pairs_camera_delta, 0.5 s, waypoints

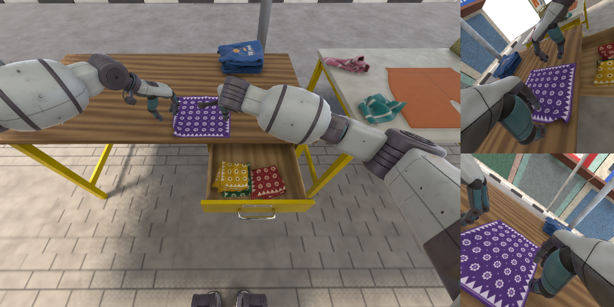R -21 -178 757, -2 41 91, -8 -91 41, 38, tips 21 29 153, 30 87 155, 6 87 155. L -261 -163 739, -6 54 84, -74 54 -40, 37, tips 21 -29 153, 30 -87 154, 5 -87 154. Base. Head 0 56. Camera 1407, 0 -56 -83

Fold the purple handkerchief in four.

R: position x=-5 y=-26 z=+32 rotation rx=-7.7 ry=+1.7 rz=+1.1 grip=+1 thumb thumb_x=+0 thumb_y=+0 thumb_z=+0 index index_x=+0 index_y=+0 index_z=+0 middle middle_x=+0 middle_y=+0 middle_z=+0 | L: position x=+15 y=-35 z=+44 rotation rx=+0.1 ry=-16.4 rz=-31.2 grip=-1 thumb thumb_x=+0 thumb_y=+0 thumb_z=+0 index index_x=+0 index_y=+0 index_z=+0 middle middle_x=+0 middle_y=+0 middle_z=+0 | base forward=+0 left=+0 turn_left=+0.0 | head pan=+0.0 tilt=-0.1
